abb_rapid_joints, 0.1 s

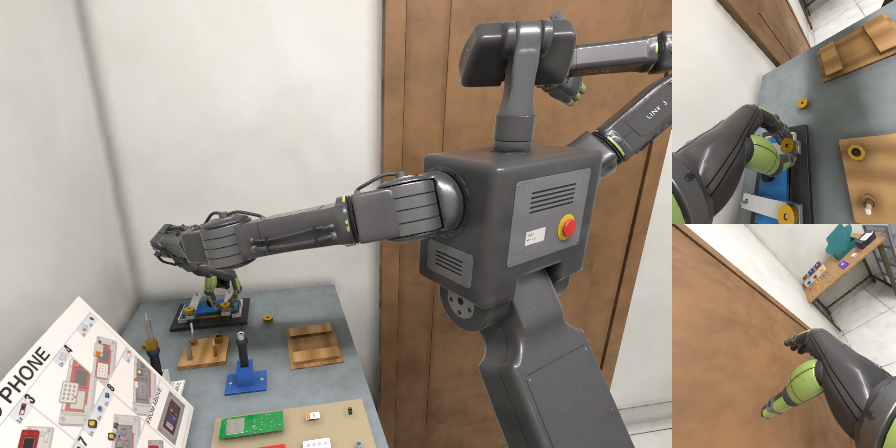R joints 34 144 30 141 -81 115 15, 217 -383 585, 82 -55 -15, -57 -80 -20, 96, tips 15 -12 123, 21 106 124, 4 106 125, -13 107 122, -28 104 102. L joints 70 54 -81 43 125 -83 -106, 500 436 62, 2 0 -100, -5 100 0, 19, tips 17 -30 124, 23 -65 125, 6 -64 125, -10 -43 56, -22 -42 51. Torso joints 435. Base. Camera -446 625 578, 83 -46 -32, -49 -87 -2
T_ROB_R: MoveAbsJ [33.9,144.0,30.2,141.2,-80.9,114.9,15.4], vmax, fine, tool0;
T_ROB_R: g_MoveTo 96.0;
T_ROB_R: Set_thumb [14.9,-12.0,123.1];
T_ROB_R: Set_index [21.1,105.7,124.2];
T_ROB_R: Set_middle [3.9,106.3,125.3];
T_ROB_R: Set_ring [-12.5,106.7,121.6];
T_ROB_R: Set_little [-28.1,104.4,102.2];
T_ROB_L: MoveAbsJ [70.1,54.2,-81.4,43.3,124.8,-83.3,-105.6], vmax, fine, tool0;
T_ROB_L: g_MoveTo 19.2;
T_ROB_L: Set_thumb [16.7,-29.9,124.3];
T_ROB_L: Set_index [23.3,-64.7,125.2];
T_ROB_L: Set_middle [6.3,-63.5,124.8];
T_ROB_L: Set_ring [-10.0,-43.1,56.2];
T_ROB_L: Set_little [-21.8,-41.6,50.7];
Set_torso [434.9];
Set_base [0.0,0.0,0.0];

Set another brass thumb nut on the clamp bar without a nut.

T_ROB_L: MoveAbsJ [67.1,61.2,-79.9,55.5,125.3,-70.6,-89.3], vmax, fine, tool0;
T_ROB_L: g_MoveTo 23.3;
T_ROB_L: Set_thumb [16.0,-27.5,124.3];
T_ROB_L: Set_index [23.4,-67.7,125.2];
T_ROB_L: Set_middle [7.0,-66.6,124.8];
T_ROB_L: Set_ring [-10.2,-43.0,56.0];
T_ROB_L: Set_little [-21.4,-41.6,50.6];
Set_base [-0.1,-0.1,0.0];
